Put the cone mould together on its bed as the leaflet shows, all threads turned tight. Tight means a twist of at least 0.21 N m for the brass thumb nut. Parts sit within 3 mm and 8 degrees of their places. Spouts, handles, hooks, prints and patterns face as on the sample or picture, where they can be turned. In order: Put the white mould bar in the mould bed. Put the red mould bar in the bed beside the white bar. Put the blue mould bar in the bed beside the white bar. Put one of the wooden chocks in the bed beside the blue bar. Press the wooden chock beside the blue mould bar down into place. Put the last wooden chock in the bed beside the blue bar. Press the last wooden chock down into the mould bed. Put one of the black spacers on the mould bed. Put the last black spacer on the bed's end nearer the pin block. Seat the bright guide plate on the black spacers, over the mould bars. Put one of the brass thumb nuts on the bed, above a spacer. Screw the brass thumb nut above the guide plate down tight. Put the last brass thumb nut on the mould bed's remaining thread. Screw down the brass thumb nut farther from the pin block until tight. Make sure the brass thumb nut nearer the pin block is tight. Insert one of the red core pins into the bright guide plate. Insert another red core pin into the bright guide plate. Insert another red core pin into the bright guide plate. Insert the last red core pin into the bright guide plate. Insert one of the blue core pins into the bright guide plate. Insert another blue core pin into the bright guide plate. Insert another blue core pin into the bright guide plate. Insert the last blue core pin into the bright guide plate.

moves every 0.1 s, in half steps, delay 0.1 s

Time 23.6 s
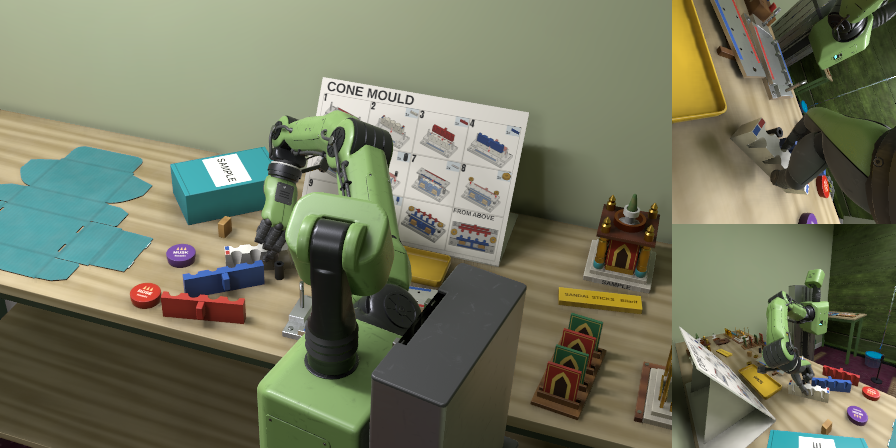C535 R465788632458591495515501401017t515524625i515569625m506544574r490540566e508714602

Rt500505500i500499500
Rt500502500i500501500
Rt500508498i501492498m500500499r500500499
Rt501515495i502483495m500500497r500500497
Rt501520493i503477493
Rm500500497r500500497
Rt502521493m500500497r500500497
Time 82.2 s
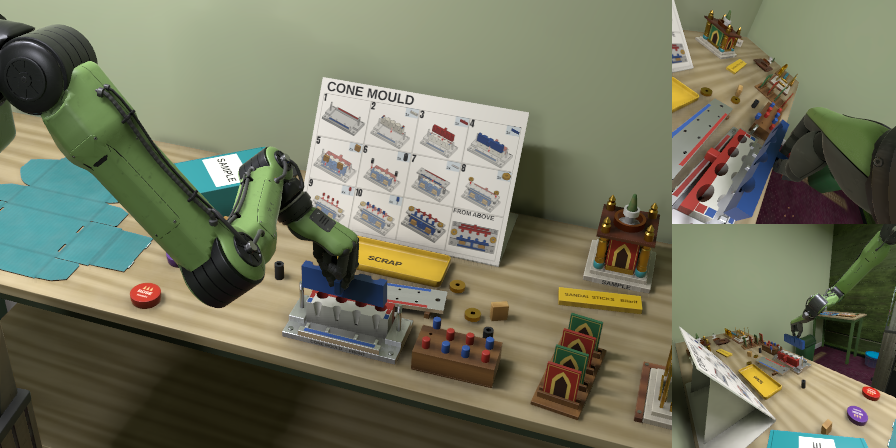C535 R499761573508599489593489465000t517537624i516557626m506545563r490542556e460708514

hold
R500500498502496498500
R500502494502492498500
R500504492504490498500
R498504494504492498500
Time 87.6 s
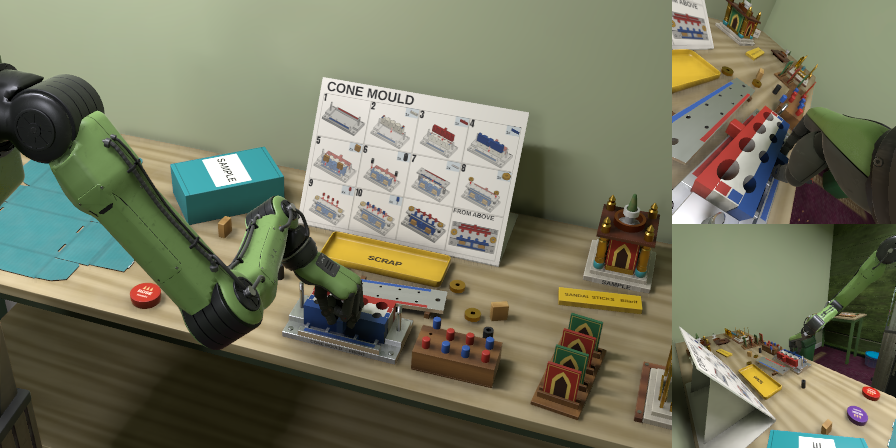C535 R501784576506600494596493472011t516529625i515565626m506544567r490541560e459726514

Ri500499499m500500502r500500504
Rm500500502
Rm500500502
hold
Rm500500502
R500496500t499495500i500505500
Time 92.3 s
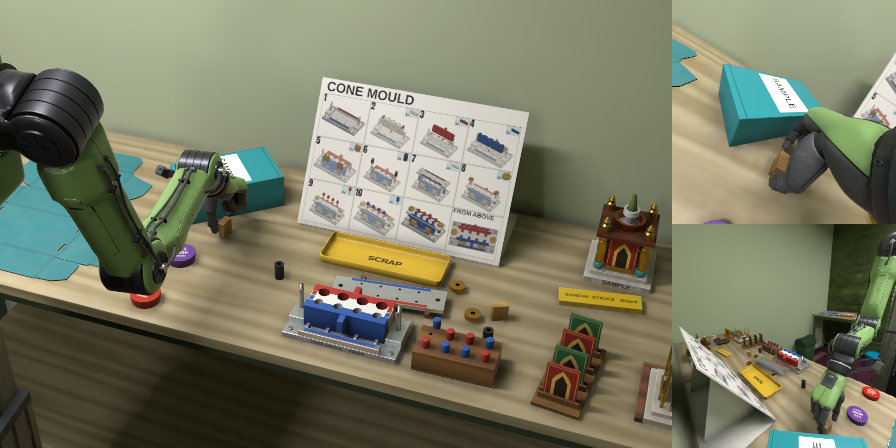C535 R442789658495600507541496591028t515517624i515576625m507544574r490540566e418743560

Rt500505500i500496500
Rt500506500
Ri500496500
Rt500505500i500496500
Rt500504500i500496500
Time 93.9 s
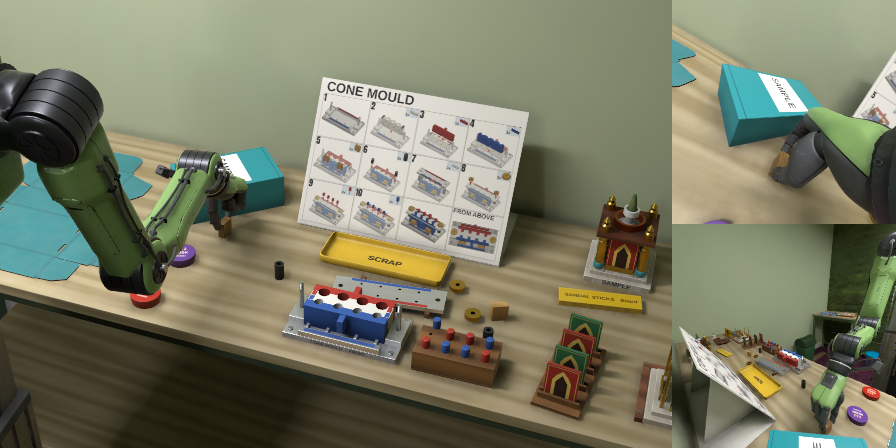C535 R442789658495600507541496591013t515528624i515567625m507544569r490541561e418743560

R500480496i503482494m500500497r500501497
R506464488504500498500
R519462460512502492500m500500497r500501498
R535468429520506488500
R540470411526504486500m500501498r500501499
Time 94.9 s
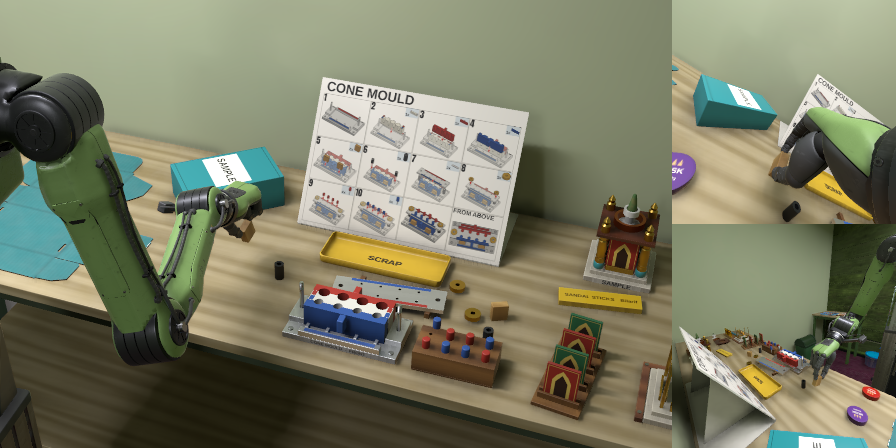C535 R455772628513593535537463585013t515528624i515567625m507545563r490543556e431743521

R531460429512472486500
R525464446506468488500
R519470460502464492500
R515474470498464494500
R514476478494464494500
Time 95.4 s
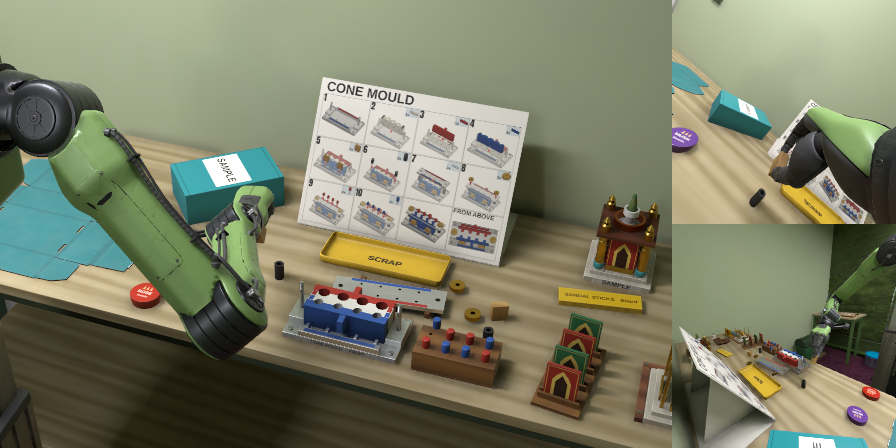C535 R462761613510588546506454588013t515528624i515567625m507545563r490543556e462717498

R512478484492466492500
R510480488490466494500
R510480492488466494500
R508480496486466494500
R508482498486466494500
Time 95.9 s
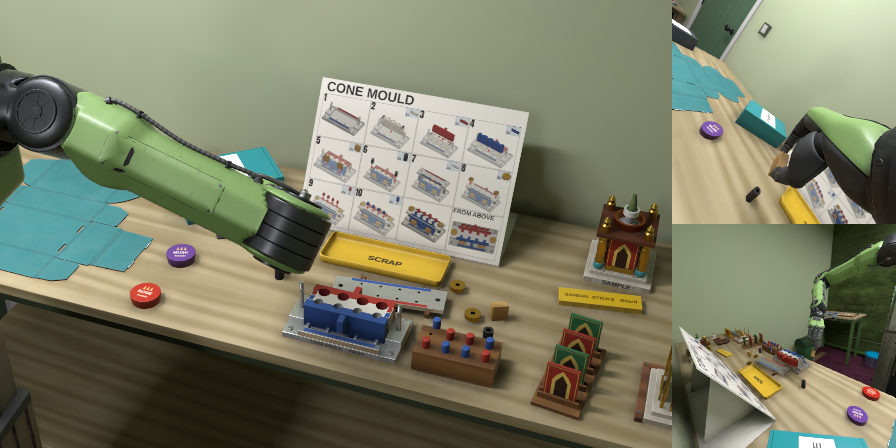C535 R465756609501592539475462589013t515528624i515567625m507545563r490543556e483687505

R508482500486466494500
R506480500486468496500
R504480500486468496500
R506480502486466494500
R508480504486466494500
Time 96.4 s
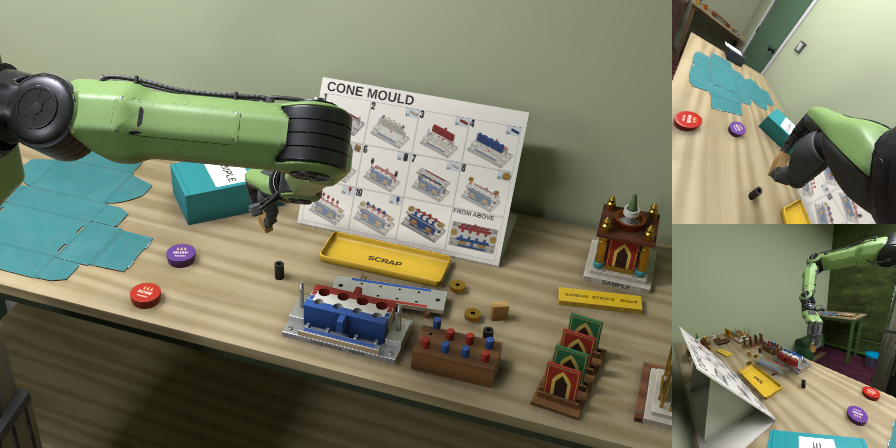C535 R466751608495596526446475580013t515528624i515567625m507545563r490543556e491664522

R506478504486468494500
R506476502488468494500
R506476502488466494500
R506476502486466494500
R506476504486466494500
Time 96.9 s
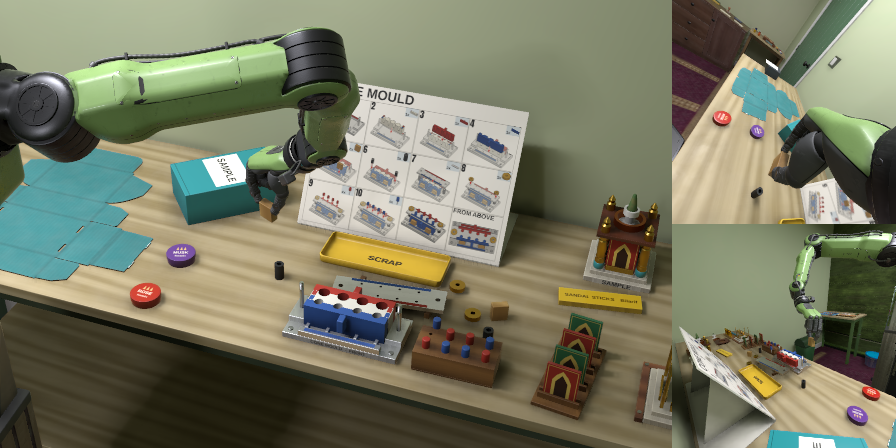C535 R468745609494599512422488561013t515528624i515567625m507545563r490543556e490647541

R506474506488466496500
R506474506488466496500
R508474504488466496500
R508474506488466496500
R506474506490468498500
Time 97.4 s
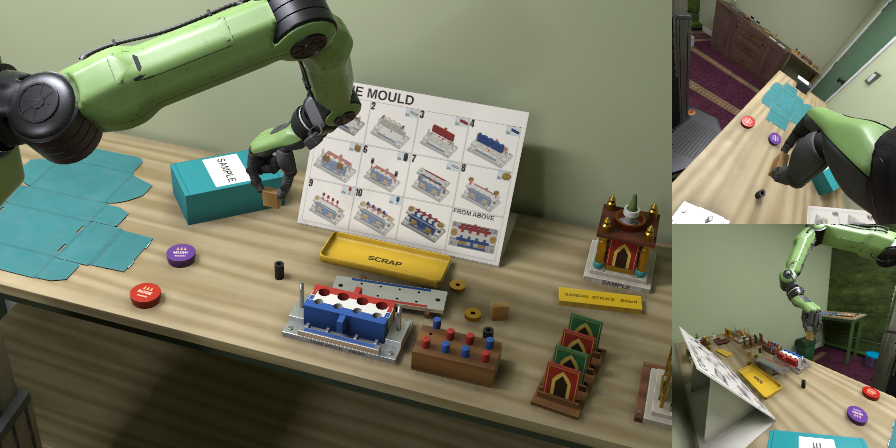C535 R470738609496600499406497534013t515528624i515567625m507545563r490543556e484637558

R504476508490468498500
R504480506492472498500
R502482506492478500500
R502486504494484500500
R500492502496490500500
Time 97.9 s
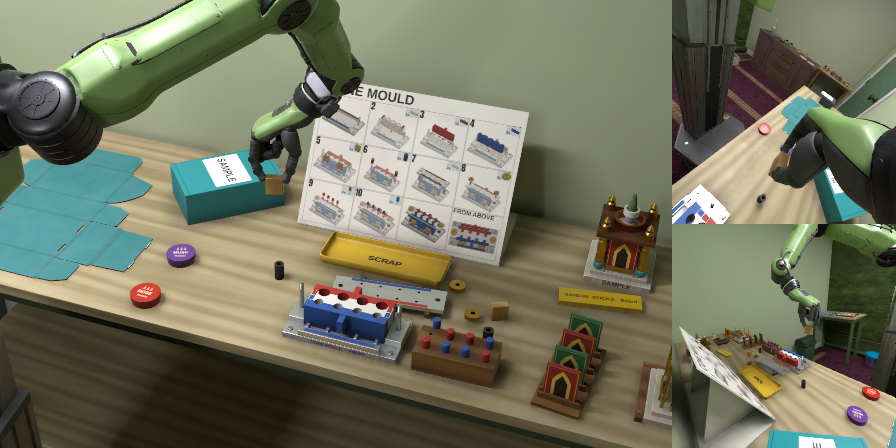C535 R471732611499600490400500509013t515528624i515567625m507545563r490543556e477634571

R500496502
hold
R500500500500500500500
hold
B500500499
B500500490
B500500473
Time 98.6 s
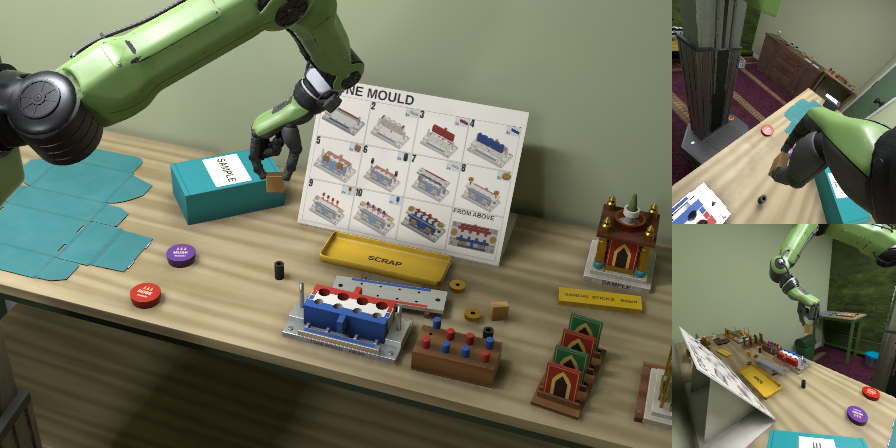C535 R472731611499599489400500506013t515528624i515567625m507545563r490543556e476633573

B500500455
R502500496 B500500443
B500500439
B500500443
R498498500 B500500454
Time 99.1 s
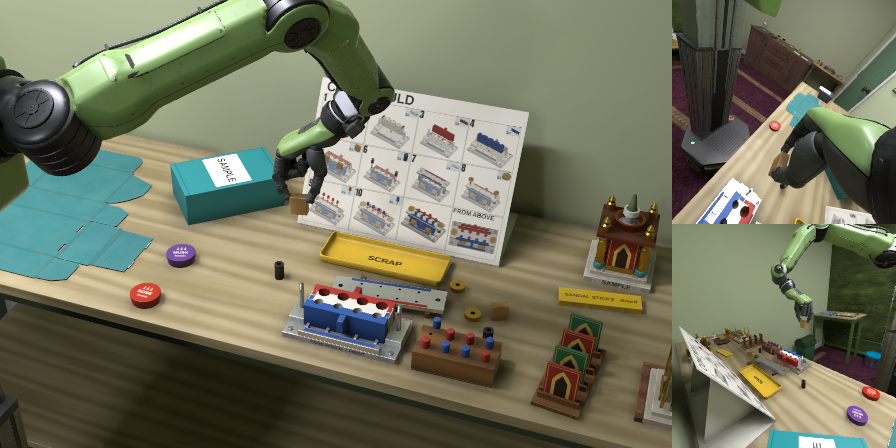C535 R484732591497599489403500523013t515528624i515567625m507545563r490543556e482633553

B500500470
hold
R499500504
hold
hold
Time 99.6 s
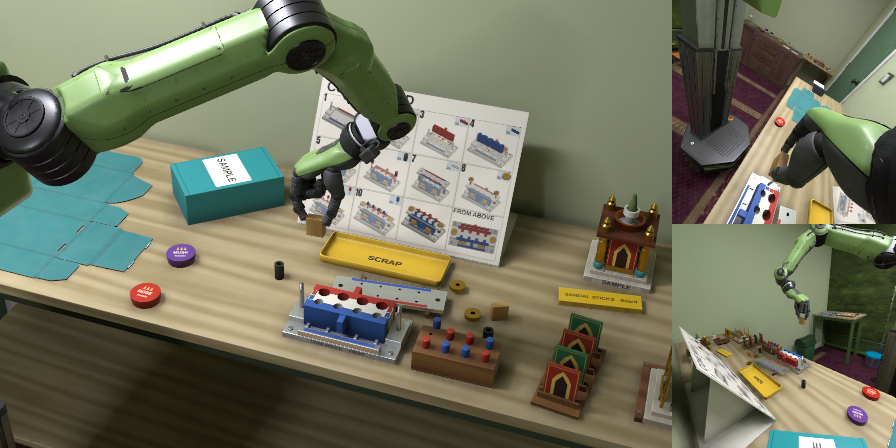C535 R490731579496599490405499532013t515528624i515567625m507545563r490543556e484633541

hold
hold
hold
R500508500e500508500
R498518501e500520500
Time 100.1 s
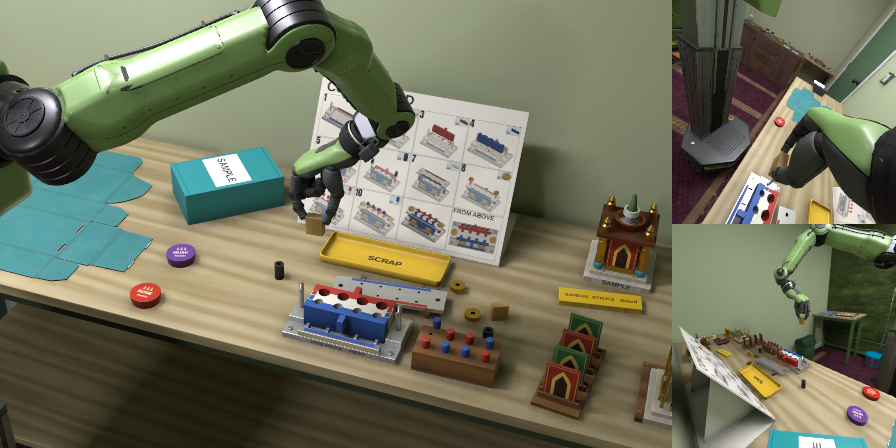C535 R490731580496599490405500532013t515528624i515567625m507545563r490543556e484633542

R500530500e500532500
R501542502e501540502
R501552502e501546502
R501552502e501546502
R501548502e501546502
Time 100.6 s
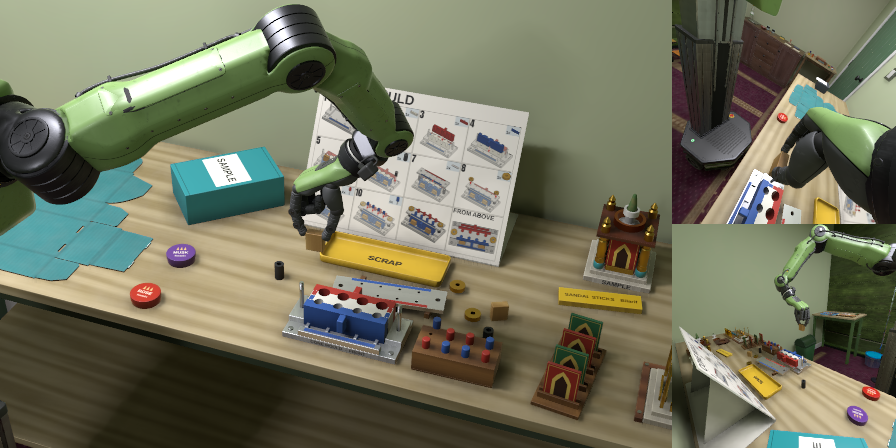C535 R490741579497599490405500532013t515528624i515567625m507545563r490543556e484642542

R499548502e500544500
R499546502e500544500
R501546502e500544500
R501544502e500544500
R501544502e500544500
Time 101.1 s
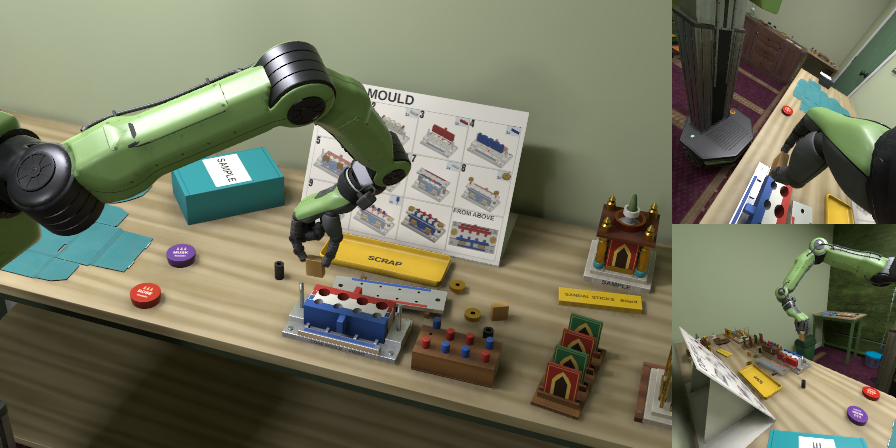C535 R490754579497599490405501532013t515528624i515567625m507545563r490543556e484655542

R501544502e500544500
R501546502e500544500
R501546502e500544500
R499544502e500544500
R498538501e499542498
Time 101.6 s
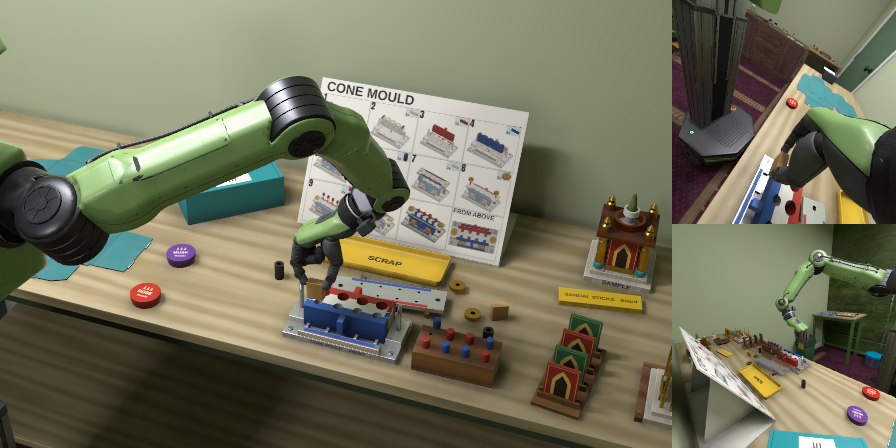C535 R490766579497599490405500532013t515528624i515567625m507545563r490543556e484667542

R500526500e499532498
R501514502e499516498
hold
hold
hold
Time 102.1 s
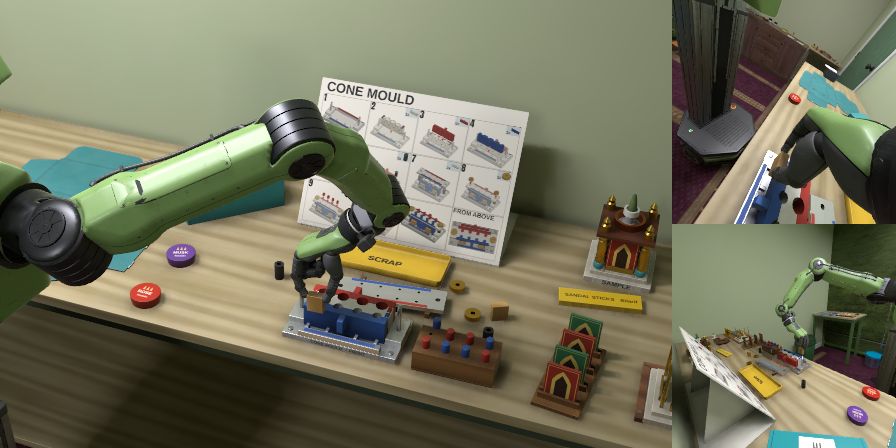C535 R490773580496599490405500532013t515528624i515567625m507545563r490543556e484675542

R499500498
hold
R501502498
R505502494
R503512495499500498500
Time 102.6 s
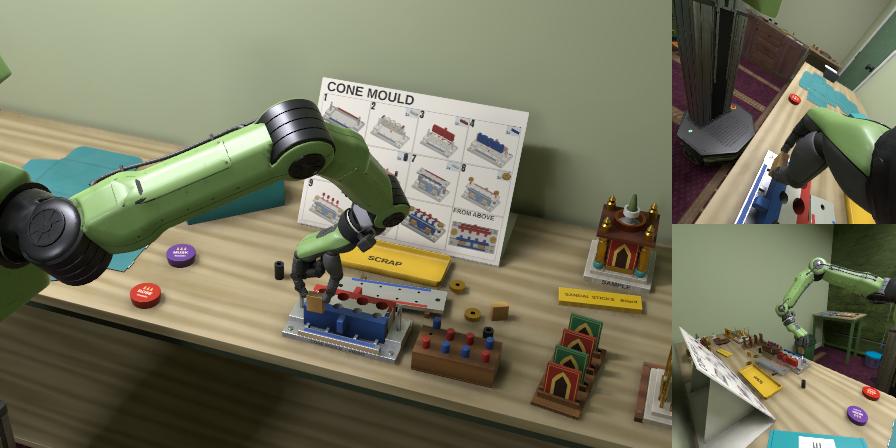C535 R490773580496599490405499532013t515528624i515567625m507545563r490543556e484675541

R499528498498500494500
R496536501498500494500
R497532503498500494500
R497526505500500492500
R500514506502500491500
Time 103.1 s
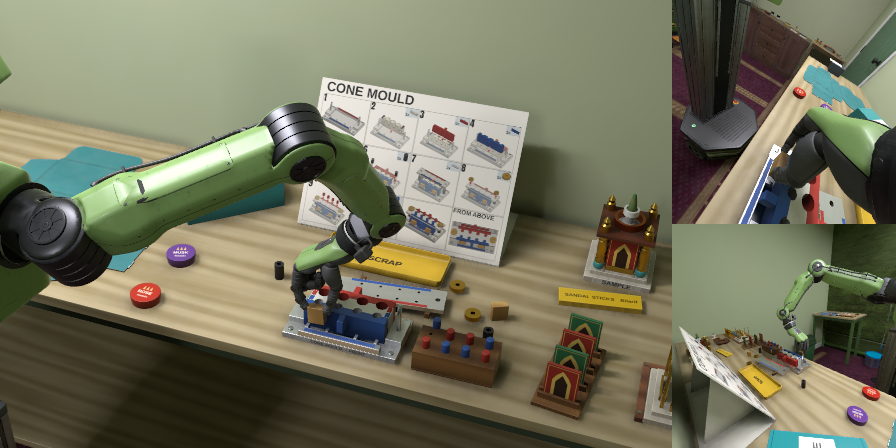C535 R490779579500599489405504532013t515528624i515567625m507545563r490543556e484677544

R500508506500498494500
R499506504501498496500
R499508502501500496500
R498508501
R498506501499500498500
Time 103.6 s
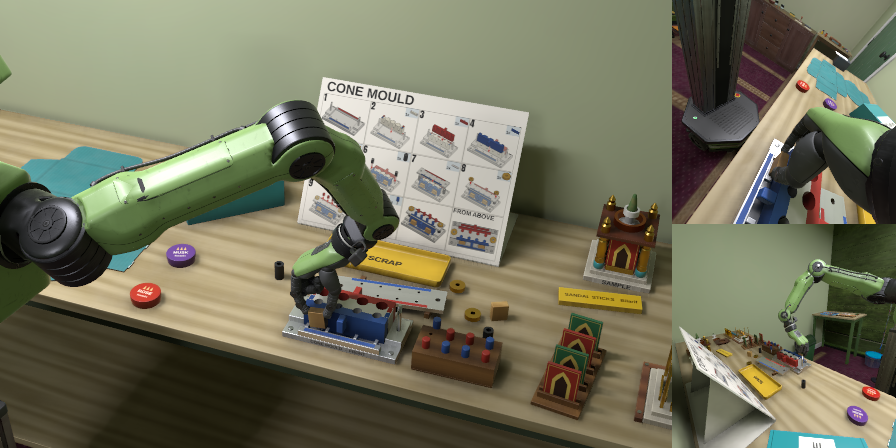C535 R490782580505599489405508531013t515528624i515567625m507545563r490543556e484677546

hold
hold
hold
hold
R498502499
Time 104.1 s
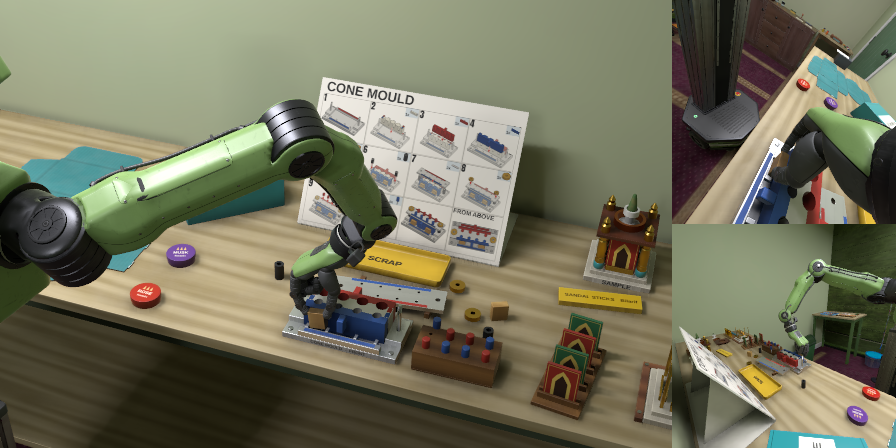C535 R490783581506599489406509531013t515528624i515567625m507545563r490543556e484677546

R496502499
R492502500
R492502500
R490502501500500500500
R489502499
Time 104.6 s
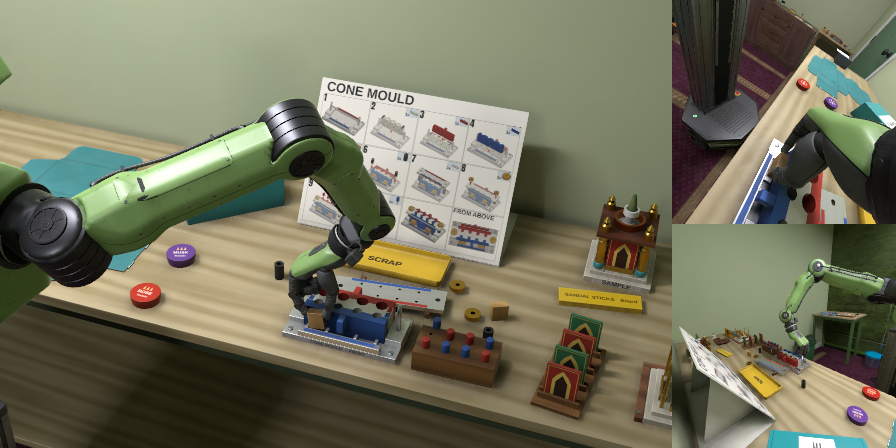C535 R489783581507599489406510532014t516527624i515566625m507545563r490543556e483677546

R491502498502498501500
R494502495504498501500
R496502493506500500500
R498504492509498502500
R501504489511498501500
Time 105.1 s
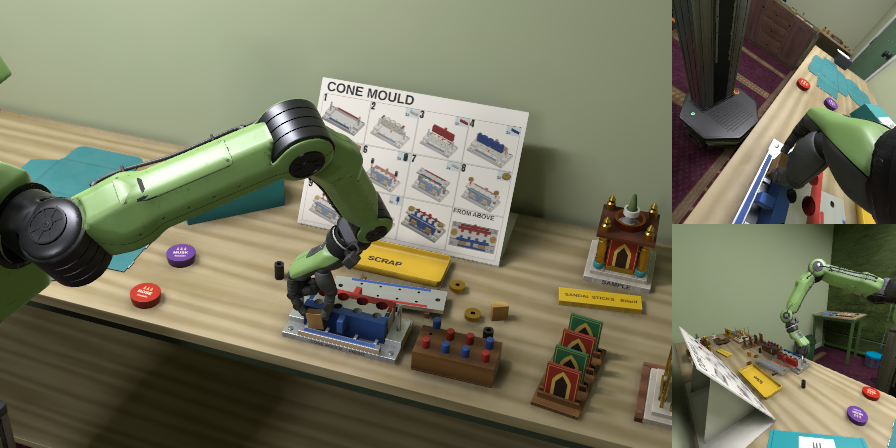C535 R489783581508599492406510531014t516526625i515565625m507545563r490543556e484676545

R502506491511498501500
R502504493t500521494i503484495r500501499
R501502498502500501500
hold
hold
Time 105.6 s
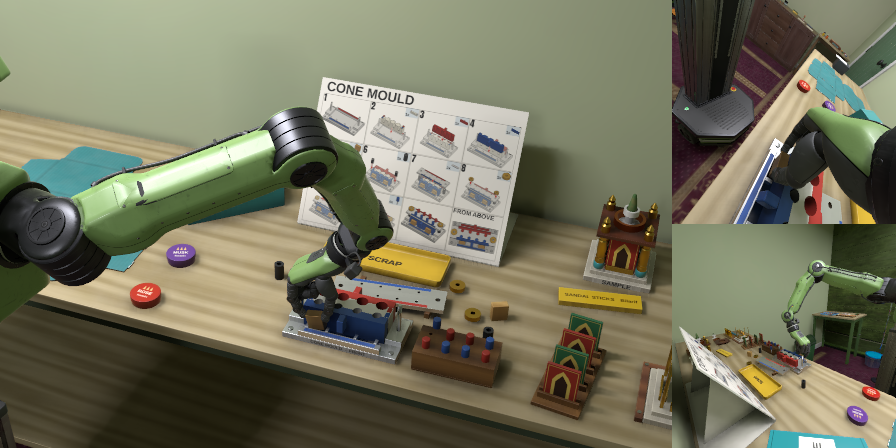C535 R489784580507600499405507531014t515527624i515566625m507545563r490543556e485677541

R501500498t501515496i502487496
Rt500505499i500496499
R503498497501500502500t500499500i500501500
Rt500497500i500501500
R502498499t500496500i500502500
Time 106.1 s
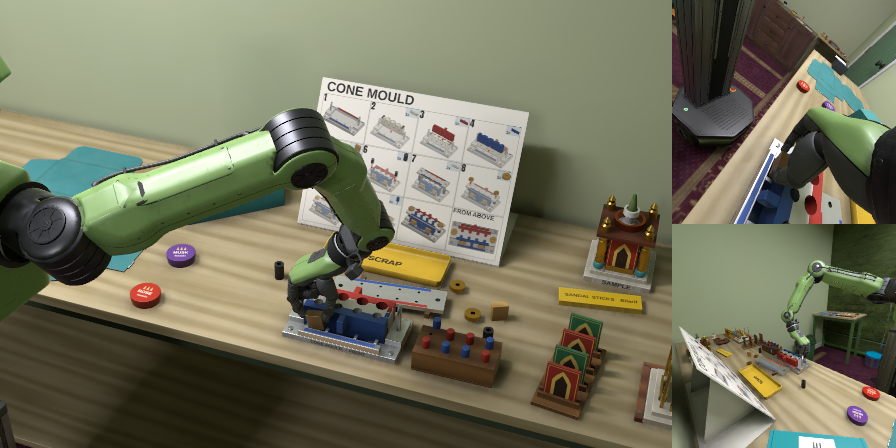C535 R489784580506600499405506531015t515527624i515569625m507545563r490544556e485677540

Rt500496500
hold
Ri501500500
hold
R500498500
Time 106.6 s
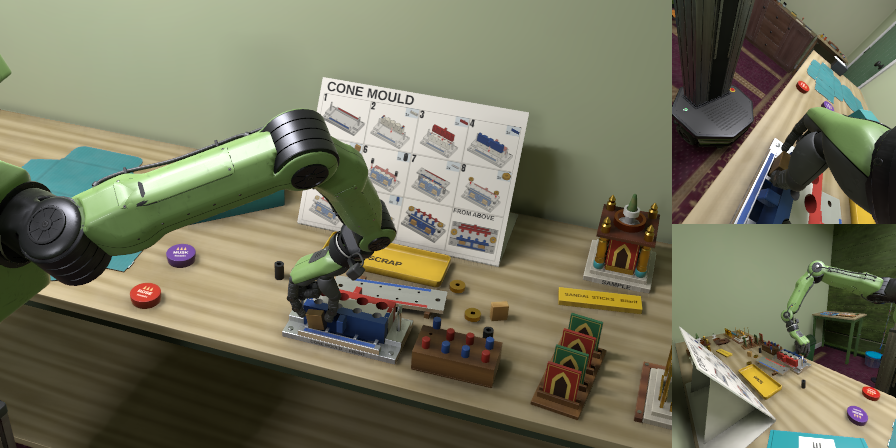C535 R489783580506600499405506531021t515522624i515571625m507545563r490544556e485677540

R500486500499502504500
R499474502498504507500
R489476505
R477486509t500499500i499500500m500499505r500498504
R472496512499498498500m500498507r500497506
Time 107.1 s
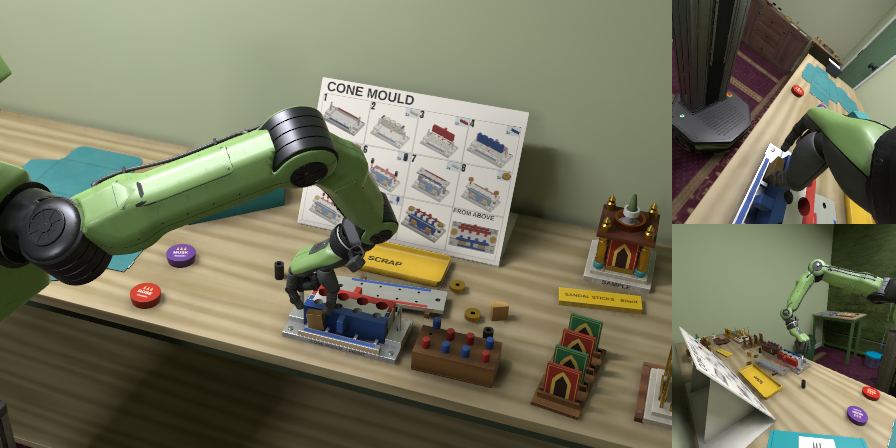C535 R488779580503600498406503533021t515522624i516571625m507545563r490543556e485676539

R476502511501498496500m499498507r500498507
R485508504501498496500m499500506r500499506
R496510499501498498500r500500504
R499514498501498498500m500500502r500500503
R499514498501498496500m500501502
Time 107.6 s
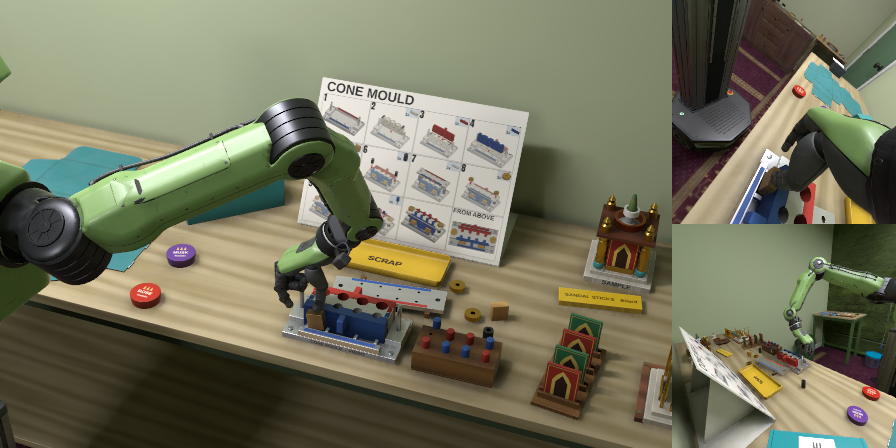C535 R484781582506600499405506531021t515522624i515572625m506543573r490541565e484674541

R499514498499496496500
R499518498499496498500t500501500
R501518496499498498500t500503500
R500520494499498498500t500504500
R500520494500496500500t500504500
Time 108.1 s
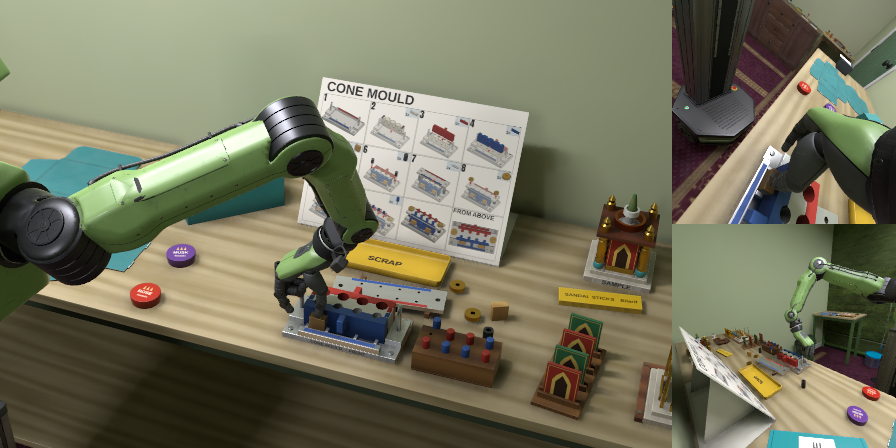C535 R484783582510599499405510529024t515519624i515572625m506544574r490541566e484674543

R500518492500496500500t500504500
R502518491
R503518489t499505500
hold
Rt497506500
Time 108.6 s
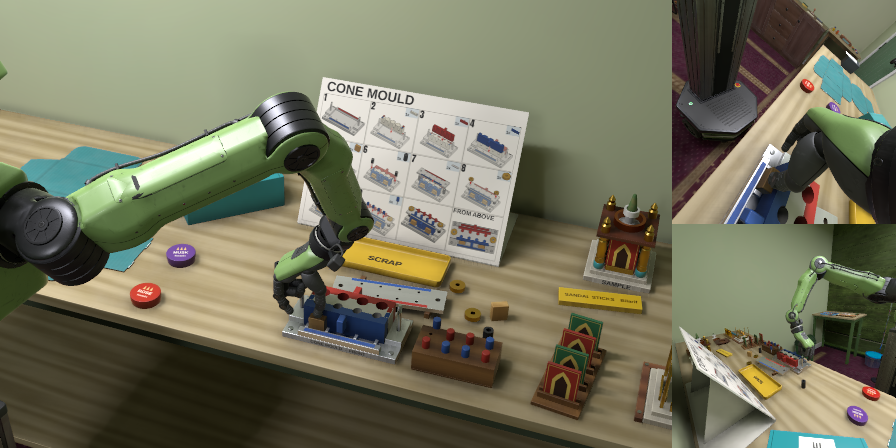C535 R484784583514599499405514527023t517520624i515572625m506544574r490541566e483674546

R502516485
R504508486503500510500t496507500
R504498486503502512500t496508500
R505492488503504512500t496508499
R502488491503502510500
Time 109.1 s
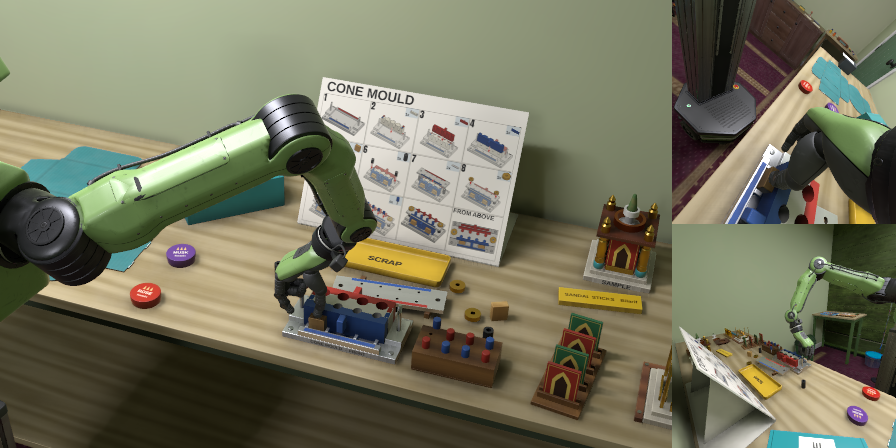C535 R484783583511599499405511528020t515522625i515572625m506544574r490541566e483674544

R498488494502502506500t498503499
Rt501497500
Rt502495500
Rt502495501
R500496500t501494500i500504500
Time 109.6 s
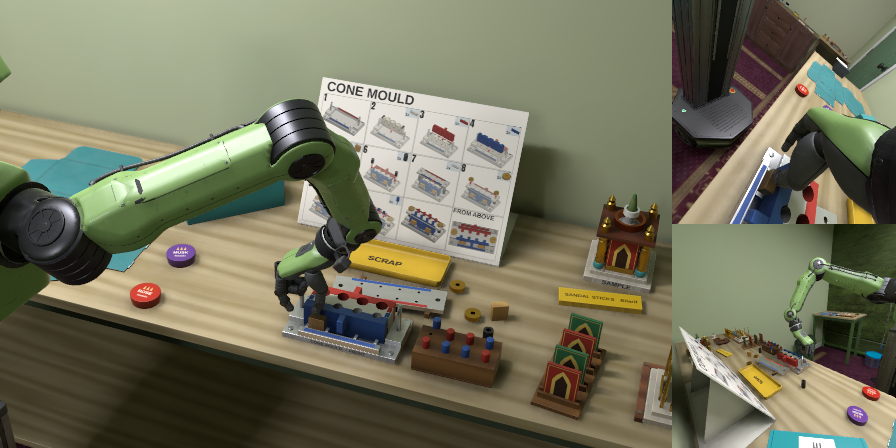C535 R484782582507600500405507529019t514524624i515572625m506544574r490541566e484674541

R502482501501502504500t501494500i500505500
R505468503504506507500
R513470502512516505500t500498500
R523478506517524501500
R525482507518526499500
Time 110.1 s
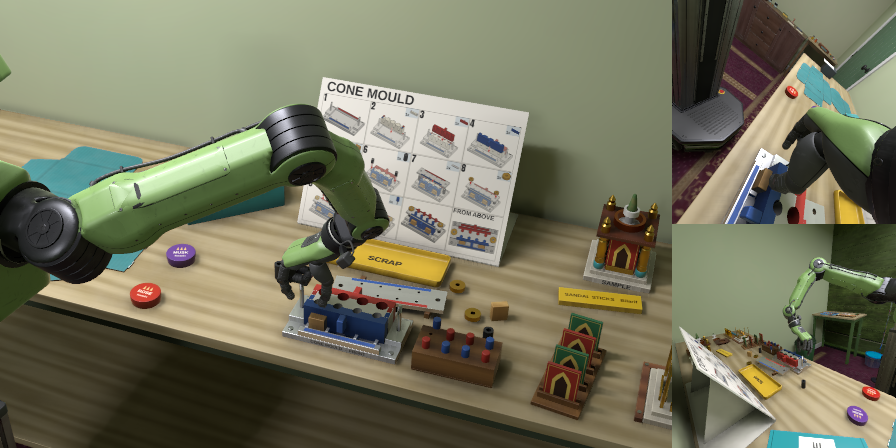C535 R486776583504600505407502538028t515517624i515576625m506544574r490541566e485673536

R526484509520528498500
R528486511520528498500
R530490510520530498500
R530492510520530498500
R530492510520528498500
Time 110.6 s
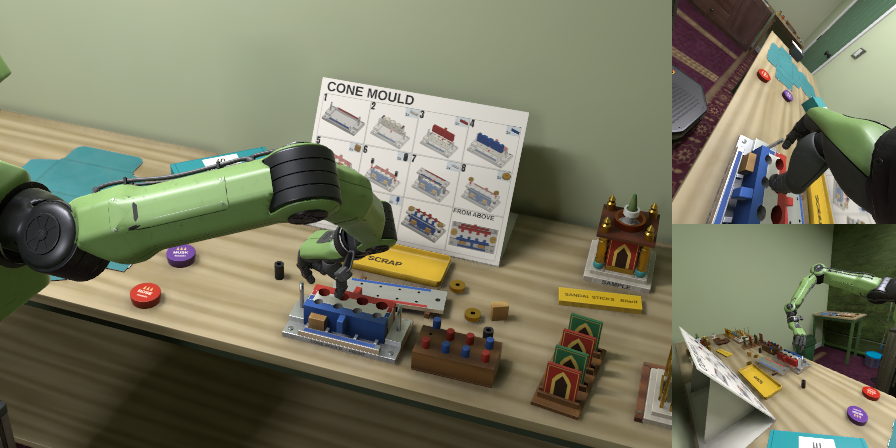C535 R494772586509597522421494561028t515517624i515576625m506544574r490541566e487677518

R530494510520528496500
R532494510520530496500
R532494510520530498500
R532494510518530499500
R531496508518530499500
